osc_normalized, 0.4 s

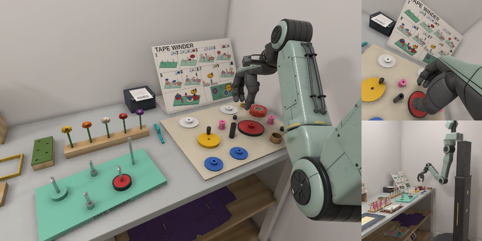R 565 -72 155, 0 1 -100, 100 -1 0, 38, tips 20 28 149, 31 85 150, 8 85 149, -13 48 79. Base. Camera -12 271 483, 82 -18 -54, -21 -98 0

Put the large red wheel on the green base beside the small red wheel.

[0.147, -0.372, -0.303, 0.009, -0.004, -0.150, 0.35, 0.000, 0.000, 0.000, 0.000, 0.000, 0.000, 0.000, 0.000, 0.000, 0.000, 0.000, 0.000, 0.000, 0.000, 0.000]
